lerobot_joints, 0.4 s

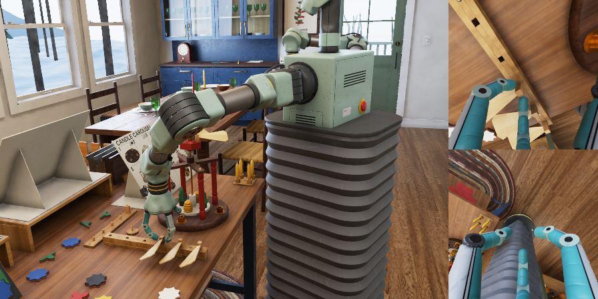R joints 114 69 -99 119 -117 120 -15, 388 -350 356, 0 0 -100, -90 -43 0, 44, tips 0 -30 146, 26 15 147, -26 15 147. L joints 83 89 -123 109 -120 58 -58, 282 507 57, 3 -4 -100, 40 -92 5, 93, tips 0 118 121, 20 -11 146, -20 -11 147. Torso joints 485. Base. Camera -618 1187 672, 65 -70 -30, -74 -67 -3
{"right_j1.pos": 113.7, "right_j2.pos": 68.5, "right_j3.pos": -98.8, "right_j4.pos": 119.3, "right_j5.pos": -117.0, "right_j6.pos": 120.3, "right_j7.pos": -15.5, "right_grip.pos": 31, "right_thumb_x.pos": 0.0, "right_thumb_y.pos": -29.7, "right_thumb_z.pos": 146.4, "right_index_x.pos": 26.0, "right_index_y.pos": 14.8, "right_index_z.pos": 146.9, "right_middle_x.pos": -26.1, "right_middle_y.pos": 14.8, "right_middle_z.pos": 146.9, "left_j1.pos": 83.1, "left_j2.pos": 89.5, "left_j3.pos": -123.5, "left_j4.pos": 109.4, "left_j5.pos": -119.8, "left_j6.pos": 58.5, "left_j7.pos": -57.7, "left_grip.pos": 65, "left_thumb_x.pos": 0.0, "left_thumb_y.pos": 118.2, "left_thumb_z.pos": 121.3, "left_index_x.pos": 19.6, "left_index_y.pos": -11.3, "left_index_z.pos": 146.3, "left_middle_x.pos": -19.7, "left_middle_y.pos": -11.2, "left_middle_z.pos": 146.9, "t1.pos": 484.8, "forward.pos": 0.0, "left.pos": 0.0, "turn_left.pos": 0.0}

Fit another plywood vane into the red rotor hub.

{"right_j1.pos": 113.7, "right_j2.pos": 68.5, "right_j3.pos": -98.8, "right_j4.pos": 119.2, "right_j5.pos": -117.0, "right_j6.pos": 120.2, "right_j7.pos": -15.5, "right_grip.pos": 31, "right_thumb_x.pos": 0.0, "right_thumb_y.pos": -30.3, "right_thumb_z.pos": 146.3, "right_index_x.pos": 26.0, "right_index_y.pos": 14.5, "right_index_z.pos": 146.1, "right_middle_x.pos": -26.2, "right_middle_y.pos": 14.8, "right_middle_z.pos": 146.8, "left_j1.pos": 83.1, "left_j2.pos": 89.4, "left_j3.pos": -123.5, "left_j4.pos": 109.4, "left_j5.pos": -119.8, "left_j6.pos": 58.5, "left_j7.pos": -57.7, "left_grip.pos": 61, "left_thumb_x.pos": 0.0, "left_thumb_y.pos": 117.9, "left_thumb_z.pos": 121.2, "left_index_x.pos": 15.6, "left_index_y.pos": -9.3, "left_index_z.pos": 147.3, "left_middle_x.pos": -15.7, "left_middle_y.pos": -9.2, "left_middle_z.pos": 147.9, "t1.pos": 484.8, "forward.pos": 0.0, "left.pos": -0.2, "turn_left.pos": 0.0}
